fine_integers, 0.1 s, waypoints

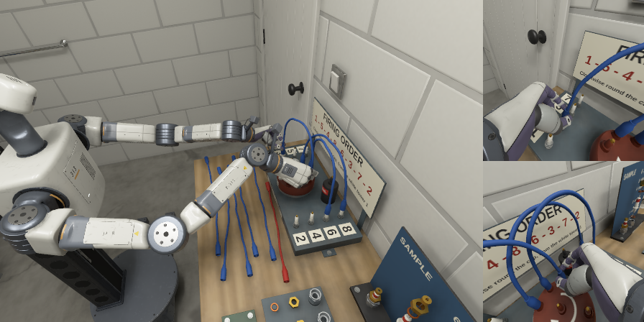R 857 -164 964, 64 39 -66, 51 -86 -1, 5, tips 16 34 124, 16 62 125, 6 45 63, -10 43 56, -22 42 50. L 829 30 932, 59 -43 -68, -63 -77 -6, 5, tips 17 -34 124, 15 -62 126, 7 -45 63, -10 -43 56, -22 -42 51. Base. Camera 546 -713 1580, 11 74 -67, 97 -24 -10
85692,-16354,96444,-25736,-7001,-11612,473,1561,3369,12357,1646,6187,12498,637,4497,6266,-990,4255,5565,-2186,4170,5049,82937,3045,93204,25240,-9385,11343,460,1715,-3426,12375,1530,-6240,12556,687,-4533,6299,-1048,-4319,5591,-2201,-4181,5076,0,0,0

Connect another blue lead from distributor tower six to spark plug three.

85550,-16496,96544,-25776,-6968,-11500,1468,1561,2569,12357,1546,6887,12498,637,4397,6766,-990,4155,5965,-2186,4070,5349,82866,3115,93304,25365,-9276,11180,1555,1615,-2526,12375,1530,-6940,12456,687,-4333,6699,-1048,-4119,5891,-2201,-3981,5476,-3,-53,3
